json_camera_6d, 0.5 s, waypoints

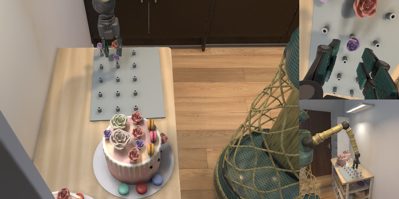R -156 -212 1456, 8 68 73, 100 -9 -2, 43. Camera 1169, 0 -60 -80
{"arm": {"position": [-0.156, -0.212, 1.456], "rotation": [-0.049, -0.729, 0.683, 0.996, -0.088, -0.023], "gripper": 0.043}}

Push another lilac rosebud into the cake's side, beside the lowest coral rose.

{"arm": {"position": [-0.146, -0.176, 1.495], "rotation": [-0.053, -0.725, 0.687, 0.998, -0.070, 0.003], "gripper": 0.043}}
